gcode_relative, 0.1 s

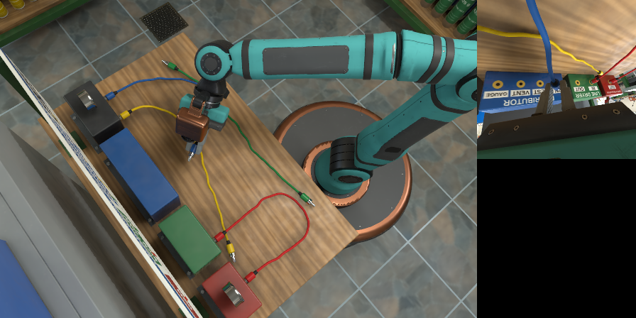R 471 -330 92, 64 27 -72, -38 92 1, 15. Camera 694 -75 990, -29 -16 -94, -67 74 8

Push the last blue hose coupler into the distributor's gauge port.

G91 G1 X0.9 Y-15.3 Z-3.2 A0.0 B0.0 C-4.0 S0.0
